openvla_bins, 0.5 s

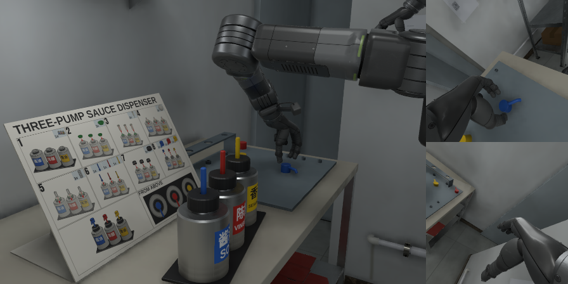R 623 -341 1405, 0 96 27, -83 -16 54, 96, tips 15 -12 123, 21 106 124, 4 106 125, -13 107 122, -28 104 102. L 222 43 1187, 0 96 27, -74 18 -64, 46, tips 15 -16 125, 23 -77 125, 6 -78 125, -10 -40 66, -22 -39 60. Base. Camera 421, 0 -96 -27

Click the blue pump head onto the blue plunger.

128 128 128 128 128 128 255 128 128 128 128 128 128 128 128 128 128 128 128 128 128 128 126 146 133 128 126 127 121 128 128 128 128 128 128 128 128 128 128 128 128 128 128 128 128 128 128
